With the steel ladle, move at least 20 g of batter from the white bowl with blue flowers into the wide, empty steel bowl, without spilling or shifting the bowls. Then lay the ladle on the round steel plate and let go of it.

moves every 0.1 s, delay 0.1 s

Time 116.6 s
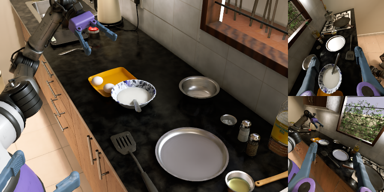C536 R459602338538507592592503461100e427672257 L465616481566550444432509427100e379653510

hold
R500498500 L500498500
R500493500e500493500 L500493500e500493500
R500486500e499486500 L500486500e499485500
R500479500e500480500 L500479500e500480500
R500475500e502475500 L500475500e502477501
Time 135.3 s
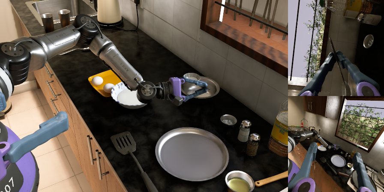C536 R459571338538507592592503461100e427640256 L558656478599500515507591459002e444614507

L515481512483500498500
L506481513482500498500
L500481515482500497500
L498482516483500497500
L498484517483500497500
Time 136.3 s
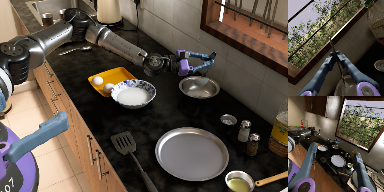C536 R459571338538507592592503461100e427640256 L562638496599500515514543411002e436610510

L496493525482499497500
L496494525482500497500
L496496525482500498500
L496497525482500498500
L496499526482499497500
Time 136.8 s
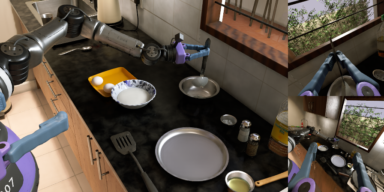C536 R459571338538507592592503461100e427640256 L559635510599500515515509402002e431607512

L497501526482500497500
L497503525483500498500
L496504523484500498500
L497503517487500498500
L498502511492499499500
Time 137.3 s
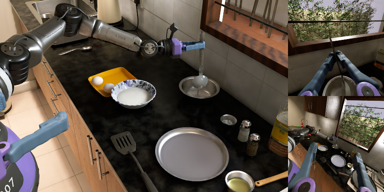C536 R459571338538507592592503461100e427640256 L558636523599500515515480403002e428606513

L499502506496499500500
hold
hold
hold
hold
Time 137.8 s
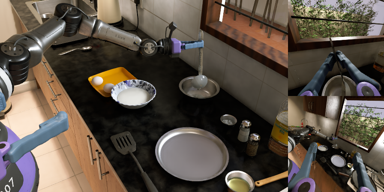C536 R459571338538507592592503461100e427640256 L557637526599500516515472405002e428606513

hold
hold
hold
hold
hold
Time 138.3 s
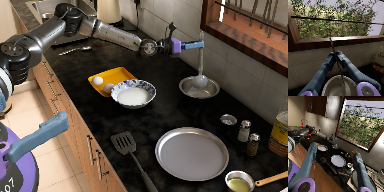C536 R459571338538507592592503461100e427640256 L557637526599500516515472405002e428606513

hold
hold
hold
hold
hold
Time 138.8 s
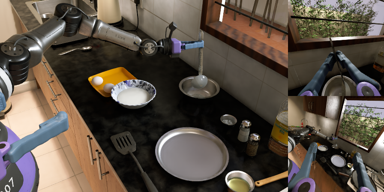C536 R459571338538507592592503461100e427640256 L557637526599500516515472405002e428606513

hold
hold
hold
hold
hold
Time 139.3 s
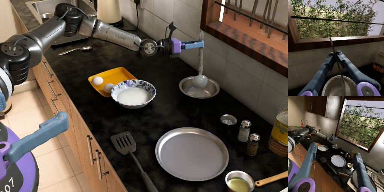C536 R459571338538507592592503461100e427640256 L557637526599500516515472405002e428606513

hold
hold
hold
hold
hold
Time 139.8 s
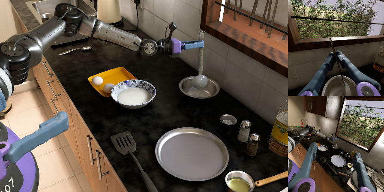C536 R459571338538507592592503461100e427640256 L557637526599500516515472405002e428606513

hold
hold
hold
hold
hold
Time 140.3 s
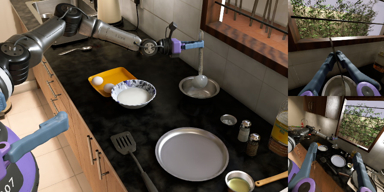C536 R459571338538507592592503461100e427640256 L557637526599500516515472405002e428606513

hold
hold
hold
hold
hold
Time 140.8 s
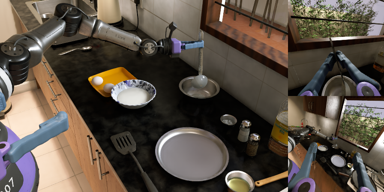C536 R459571338538507592592503461100e427640256 L557637526599500516515472405002e428606513

hold
hold
hold
hold
hold
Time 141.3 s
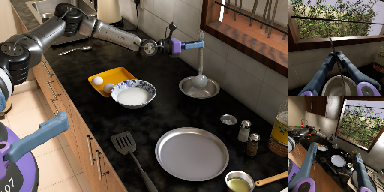C536 R459571338538507592592503461100e427640256 L557637526599500516515472405002e428606513

hold
hold
hold
hold
hold
